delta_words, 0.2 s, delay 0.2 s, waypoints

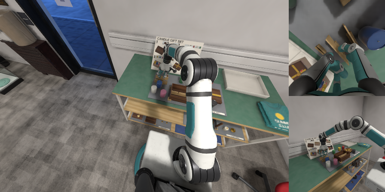R 179 632 655, 0 100 0, -96 0 28, 51, tips 0 28 100, 18 -6 146, 21 30 147, -21 30 147, -18 -6 146. Base. Camera 697, 0 83 56, 100 0 0

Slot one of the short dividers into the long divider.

R right 1 down 14 away 1 tipaway 0 close 1t500500499i500500500m500500500r499500500l500500500 B500500500
